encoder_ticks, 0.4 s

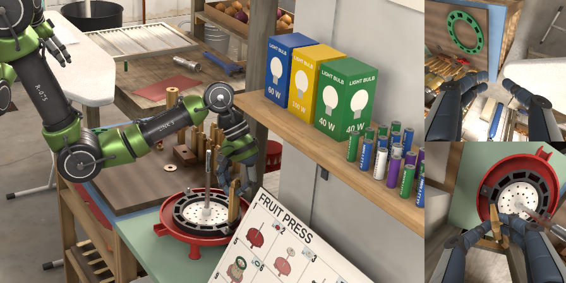R joints 12 14 102 -25 -90 -139, 550 -361 955, -4 6 -100, -52 85 7, 6, tips 0 -12 144, 12 11 146, -12 12 146. L joints 53 -7 139 0 -100 -126, 349 449 1034, 46 -26 -85, -4 95 -31, 24, tips 0 21 146, 12 -20 147, -12 -20 147. Torso joints 681. Base. Camera -115 -1528 1773, 41 79 -46, 90 -44 3
2185,2203,3213,1763,1028,463,6,0,-12,144,12,11,146,-12,12,146,2646,1974,3624,2051,908,609,24,0,21,146,12,-20,147,-12,-20,147,681,0,0,2048

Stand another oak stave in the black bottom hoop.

2186,2194,3192,1762,1056,476,0,0,3,137,12,-3,139,-12,-2,140,2646,1974,3624,2052,908,609,24,0,20,146,12,-20,147,-12,-20,147,681,0,0,2048
